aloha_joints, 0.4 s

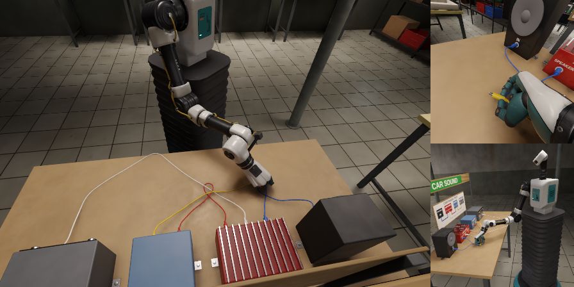R joints 17 5 80 20 -55 19, 567 -212 3, 10 43 -90, 97 -25 -1, 1, tips 18 34 106, 19 54 109, 7 44 64, -10 41 58, -21 41 52. Torso joints 444. Base. Camera 664 -712 716, -39 55 -74, 79 61 3
[0.301, 0.095, 1.396, 0.342, -0.968, 0.327, 0.01, 0.018, 0.034, 0.106, 0.019, 0.054, 0.109, 0.007, 0.044, 0.064, -0.010, 0.041, 0.058, -0.021, 0.041, 0.052, 0.444, 0.000, 0.000, 0.000]

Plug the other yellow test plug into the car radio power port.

[0.258, 0.173, 1.578, 0.247, -1.218, 0.691, 0.00, 0.019, 0.041, 0.101, 0.022, 0.040, 0.099, 0.007, 0.045, 0.062, -0.010, 0.043, 0.056, -0.022, 0.042, 0.051, 0.444, 0.000, 0.000, 0.000]
